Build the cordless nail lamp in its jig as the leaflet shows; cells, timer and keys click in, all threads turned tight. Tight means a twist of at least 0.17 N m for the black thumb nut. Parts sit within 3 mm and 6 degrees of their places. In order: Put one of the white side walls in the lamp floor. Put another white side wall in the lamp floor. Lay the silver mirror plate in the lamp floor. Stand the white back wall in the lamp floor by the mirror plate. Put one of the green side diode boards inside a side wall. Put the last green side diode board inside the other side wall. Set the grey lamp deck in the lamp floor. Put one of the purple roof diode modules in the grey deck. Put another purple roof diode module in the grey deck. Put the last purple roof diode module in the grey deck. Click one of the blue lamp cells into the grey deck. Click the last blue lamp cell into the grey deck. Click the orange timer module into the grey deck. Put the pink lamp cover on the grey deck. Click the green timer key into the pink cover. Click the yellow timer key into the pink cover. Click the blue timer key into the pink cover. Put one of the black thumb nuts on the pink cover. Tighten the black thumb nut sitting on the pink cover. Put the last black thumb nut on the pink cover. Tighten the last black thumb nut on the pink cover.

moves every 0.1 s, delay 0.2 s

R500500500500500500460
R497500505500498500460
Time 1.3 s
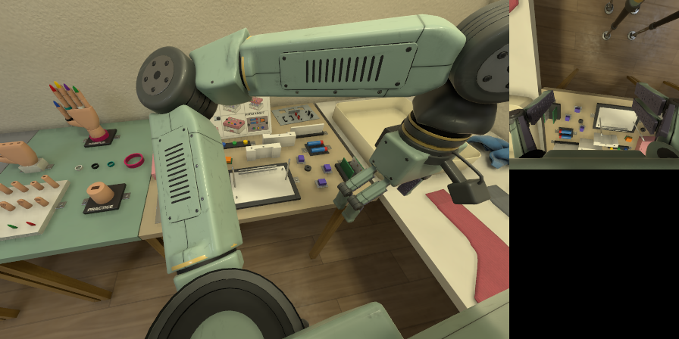C548 R555575298500600500405500470120e471536326

R493501514500496500460
R486505528500491500460
R479511541500486500460
R474516549500481500460
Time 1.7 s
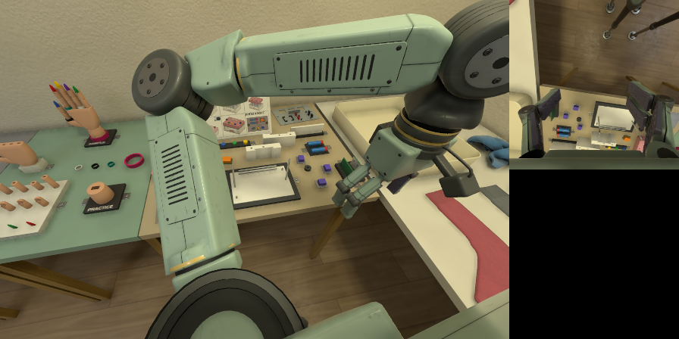C548 R552575304500600500407500464096e467538325

R472519553500478500460
R471520556500475500460
R472520555501473500500
R472521555501471501500
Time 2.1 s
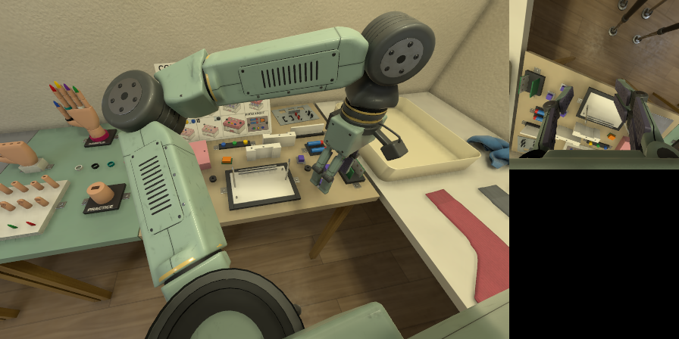C548 R541583325500600499421500438060e454544322

R472521556501470501500
R472520555501471500500
R472520556501471500500
R472521556501471500500
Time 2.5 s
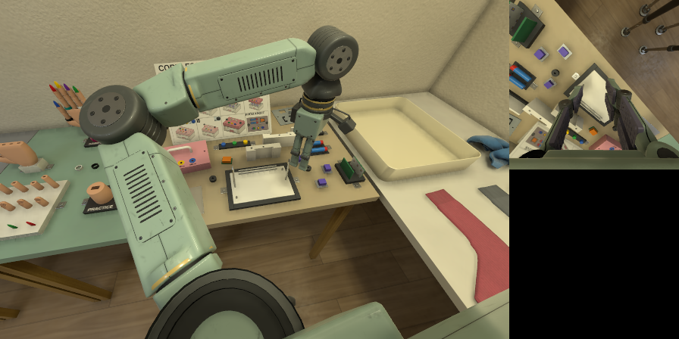C548 R530591348500600499452499412038e446548319

R473521555501472500500
R473521554501474500500
R473522553501476500500
R476524548501480501500
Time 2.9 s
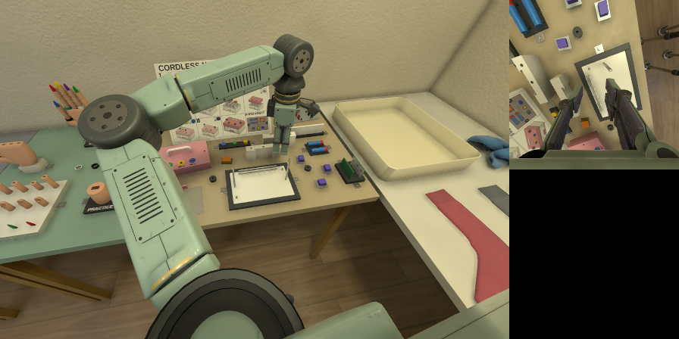C548 R519600370500600499490499401038e445552320

R481524540501484501500
R488521527502490500500
R494517515502494500500
R498510506
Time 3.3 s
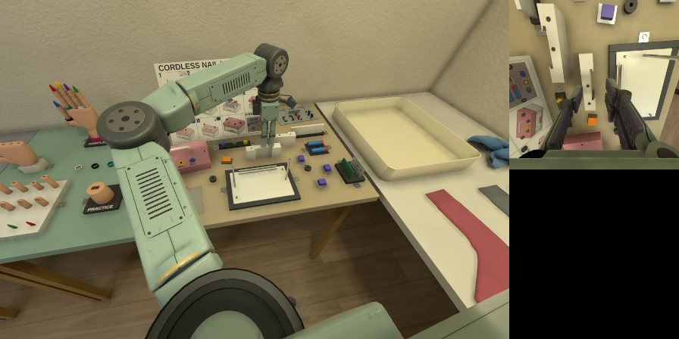C548 R510609387500600499513499401038e448556323

hold
R501501500500500500500
hold
hold
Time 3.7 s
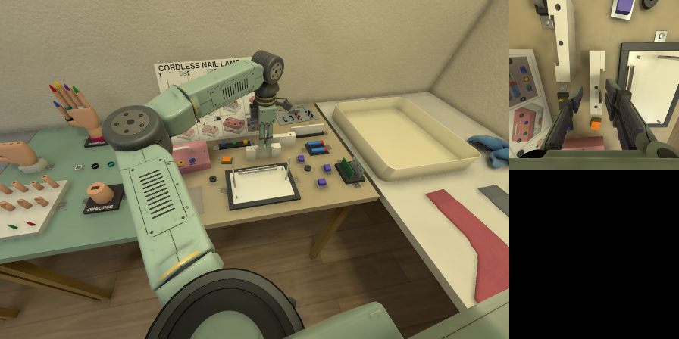C548 R510612388500600500515500401038e448558323

R500500500
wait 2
R499509500
R498518499
R498527499
R500527500
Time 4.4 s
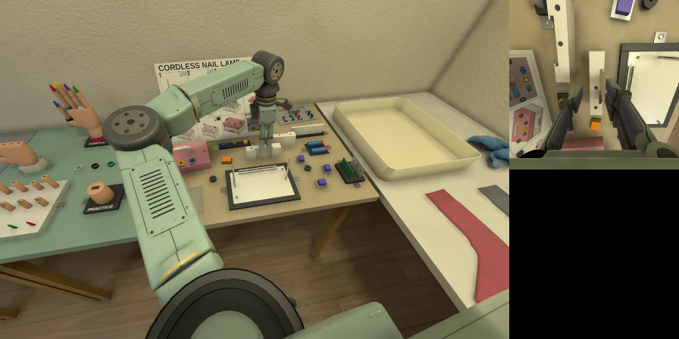C548 R510614388500600500515500401038e447559323

R500524500
R501517500
R500508500
hold
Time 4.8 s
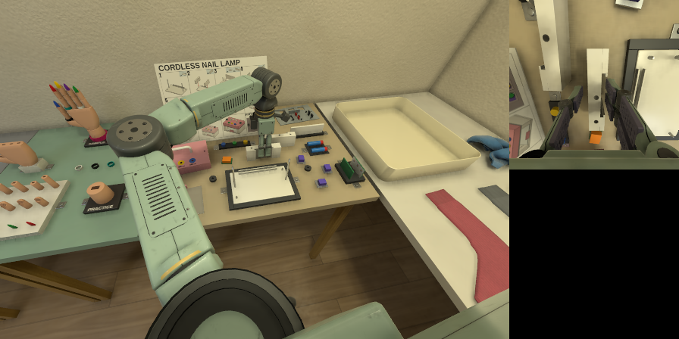C548 R510624388500600500515500401038e446564323

R500500500
R500500500500500500462
hold
hold
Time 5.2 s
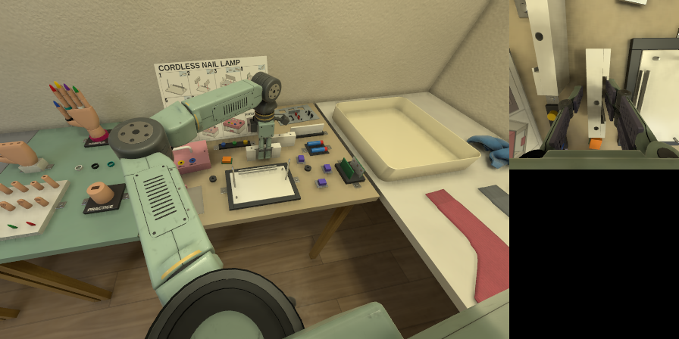C548 R510626388500600500515500401037e446564324

hold
hold
hold
hold
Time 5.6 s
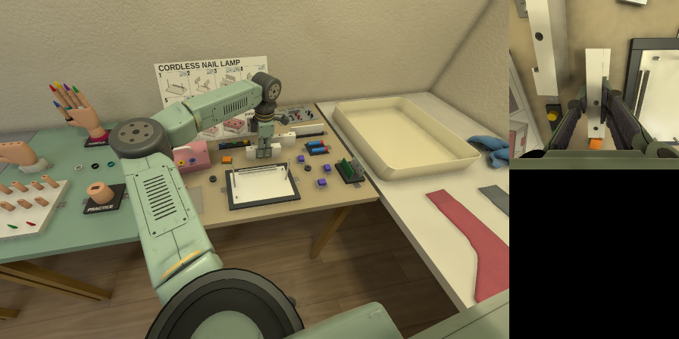C548 R510626388500600500515500401018e446564324

hold
hold
hold
R500489500500497500500
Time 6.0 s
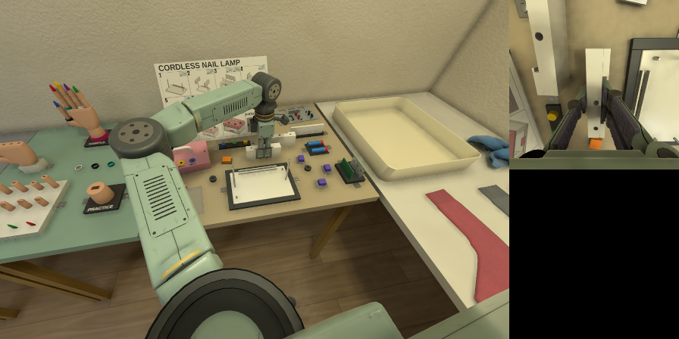C548 R510626388500600500515500401018e446564324

R500477499500492500500
R498461496500482500500
R495452492500472500500
R490449485500465500500
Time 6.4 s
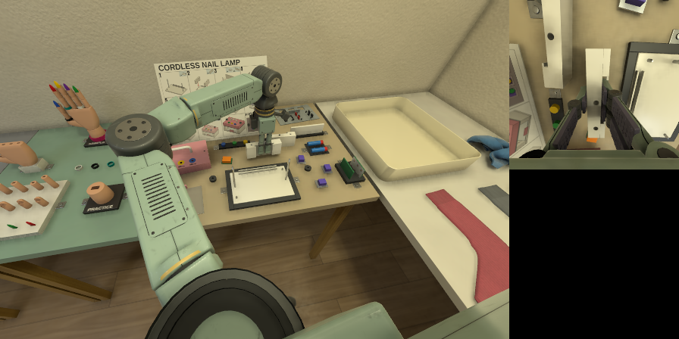C548 R509618387500600500527500404018e446560323

R486455479500462500500
R482465472500460500500
R480473467499460500500
R477483462499460500500
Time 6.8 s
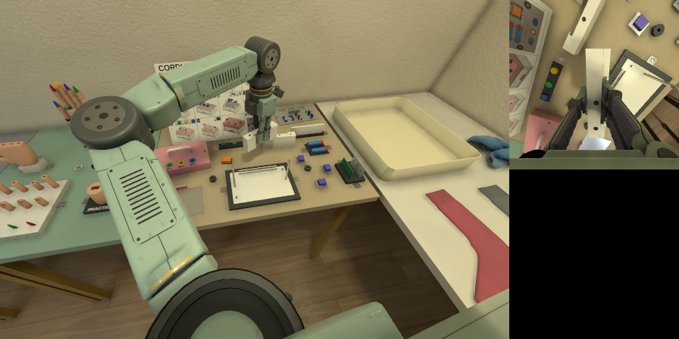C548 R504599380500600501572501430018e441548315

R475489460499460500500
R473495457499461500500e469496462
R472497455499462500500e468505462
R475500460499469499500e473505464
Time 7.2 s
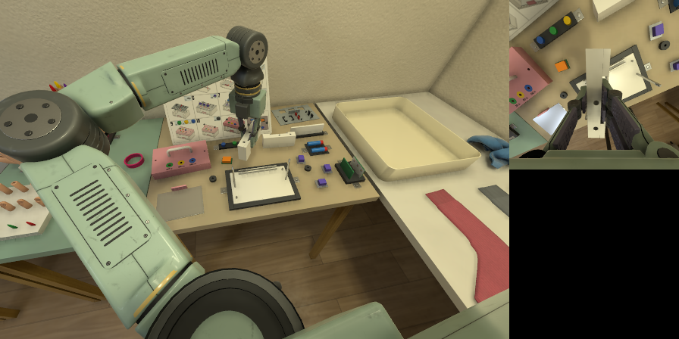C548 R494594364500600501598501479018e429541301

R479501466499476500500
R487504478499486500500
R493506489499493500500
R497505497
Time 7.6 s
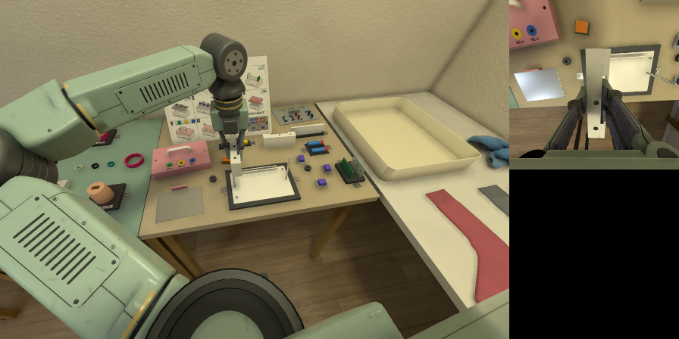C548 R485594350500600501599500514018e420542288

R499502499
hold
R500500500
hold
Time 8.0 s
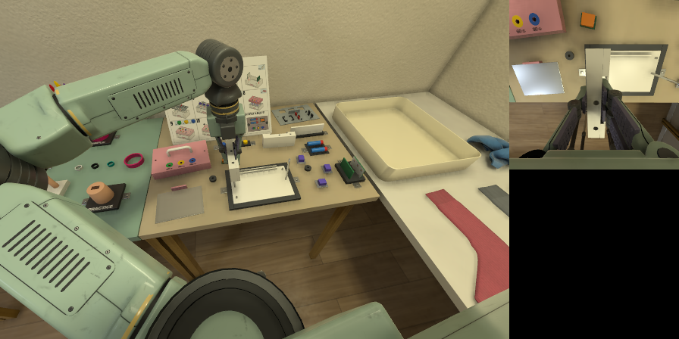C548 R485595349500600500599500516018e420542287

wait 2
R500501500
R499503500500499500500
R499505500
R499506499
R500506499501500501500
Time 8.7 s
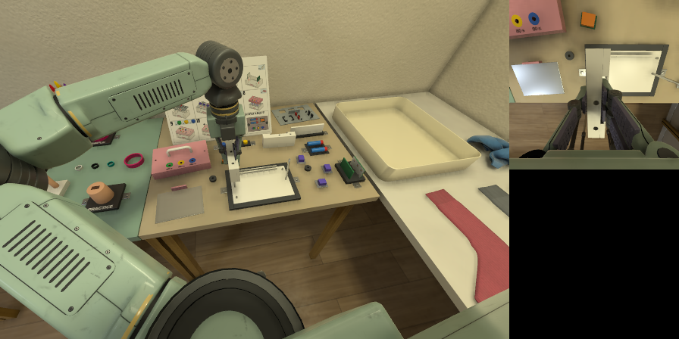C548 R484597349500600500599500517018e419542286

R501505499502500502500
R502504499503500504500
R502504499503500504500e501501503
R502504499503500504500e500506505
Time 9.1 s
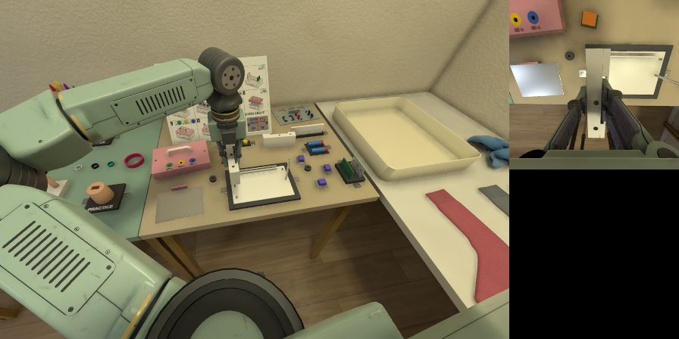C548 R485599349497600502599502517018e419542286

R501503499e498511505
R501503500e498511505
R500503500499500499500e498509503
R500504500498500498500e498508502
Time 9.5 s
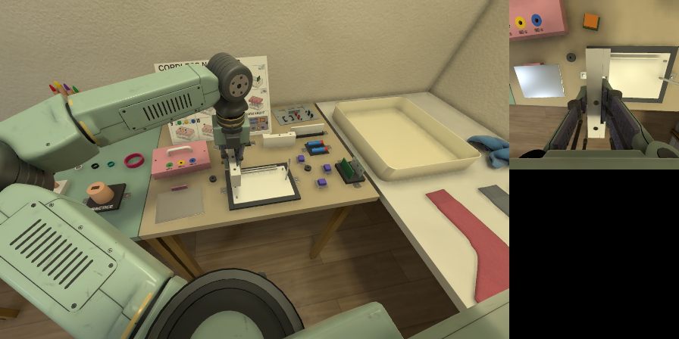C548 R485600348493600505598506517018e419545288

R499504501497500496500
R498504502497500495500
R498503502498500496500
hold
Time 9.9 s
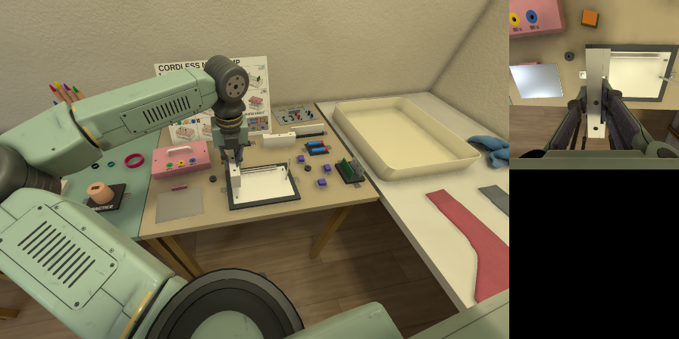C548 R484602349498600501599502517018e418549289

hold
R500507500500500500500
R500515500
R500526500
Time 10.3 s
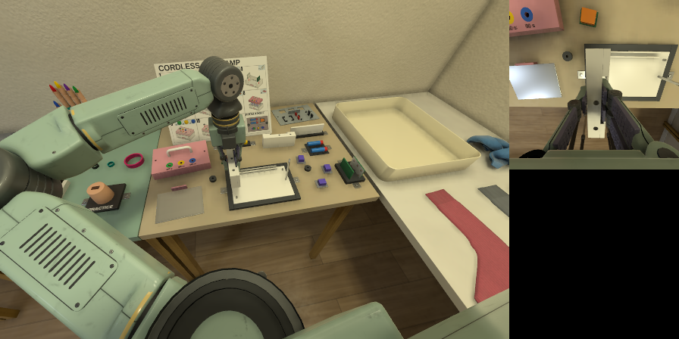C548 R484603349499600501599500517018e417550289

R500531500
R500532500
R500528500
R500521500
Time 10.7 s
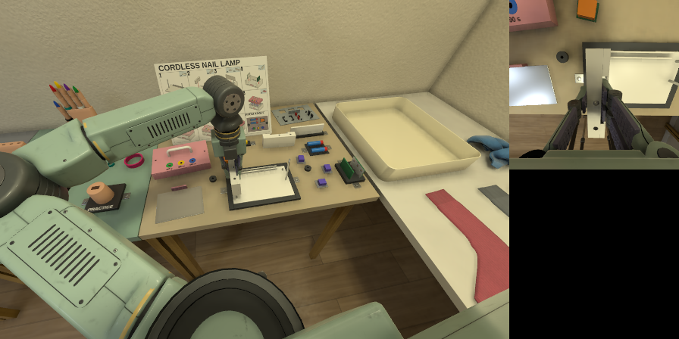C548 R484615349499600500599501517018e416555289

R500514500
R500510500
R500508500
R500505500
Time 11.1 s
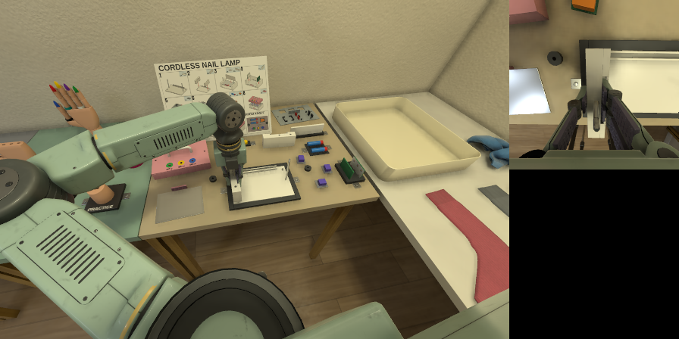C548 R484622349499600501599500517018e416558290

hold
hold
R500501500500500500510
R500501500500500500509
hold
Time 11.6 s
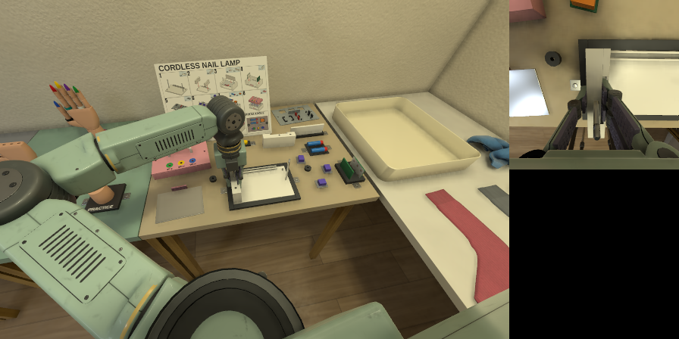C548 R484623349500600500599500517018e416559290

hold
hold
hold
hold
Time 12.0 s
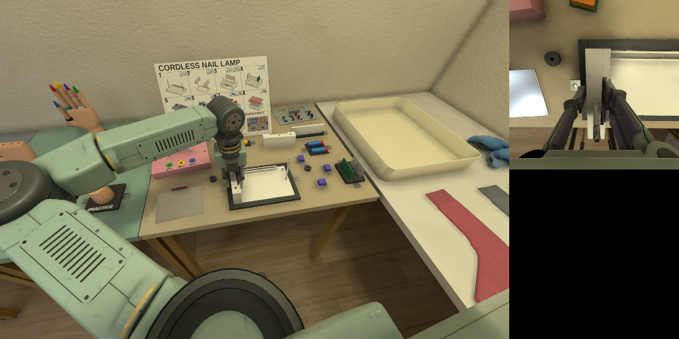C548 R484623349500600500599500517027e416559290

R500490499
R500479500500501500511
R500464501500506500500
R501455502500512500500
R506449508500519500500
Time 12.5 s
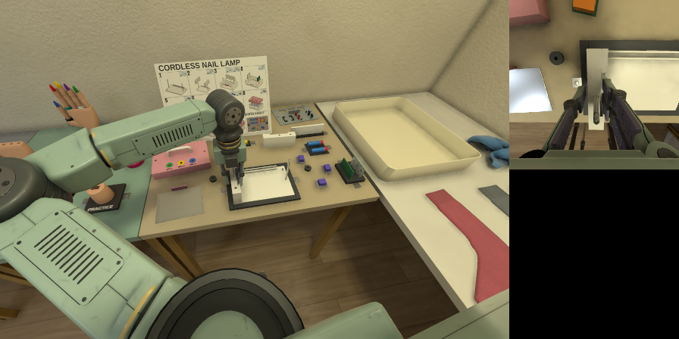C548 R484615349500600500599500514030e416555289

R512453514500524500500
R519469524500527500500e519495529
R525485533500529500500e524503538
R531502541499532500500
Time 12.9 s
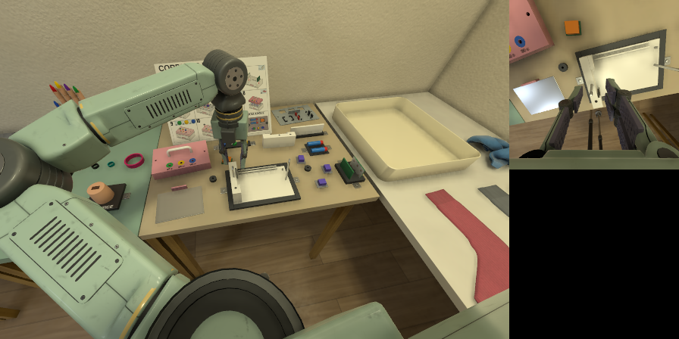C548 R489597355500600501598500483038e421550295

R535511545500536500500
R535515546501538500500
R535515547501538500500
R536515548501538500500
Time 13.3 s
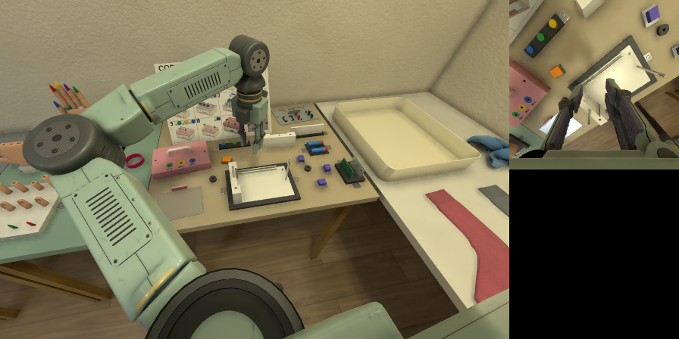C548 R502600371500600500579500439038e435554312

R536516548501537500500
R536515547501534500500
R534515545501530500500
R529514538502524500500
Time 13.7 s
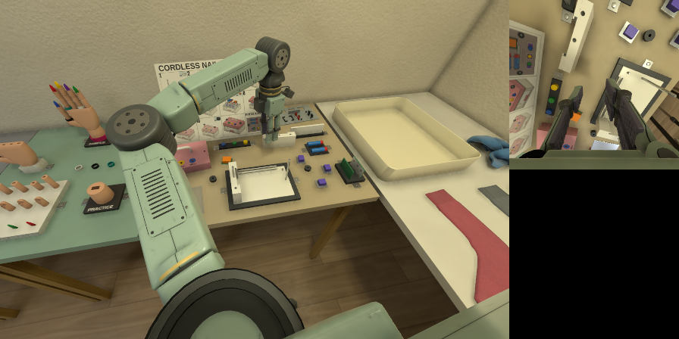C548 R517605390500600499539499408038e454559327

R523514531502518500500
R514513519502510500500
R507512510501505500500
R502508504
